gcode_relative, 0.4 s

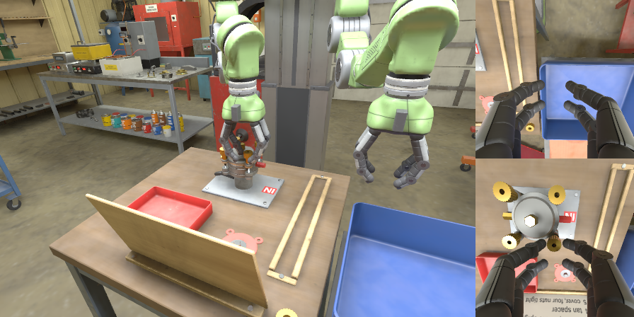R 463 41 957, 0 0 -100, -8 100 0, 25, tips 19 -20 147, 18 20 147, -18 20 146, -18 -20 146. L 482 337 980, 0 0 -100, 0 100 0, 32, tips 18 24 146, 18 -24 146, -18 -24 146, -18 24 146. Base. Camera 975 296 1251, -78 -42 -47, -45 89 -5

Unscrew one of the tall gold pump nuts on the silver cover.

T1 G91 G1 X-5.8 Y-13.9 Z0.1 A0.0 B0.0 C-50.9 S24.7
